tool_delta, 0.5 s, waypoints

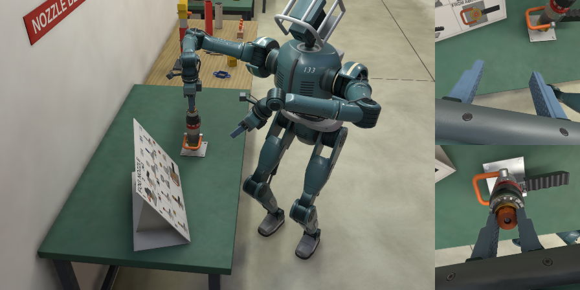R -114 888 1478, 2 100 1, 5 -1 100, 24. L 66 853 1252, -58 76 28, 43 0 90, 62. Base. Camera 1114, -1 59 80, 100 1 0

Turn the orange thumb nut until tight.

R500499500501500558476 L500500500 B500500500
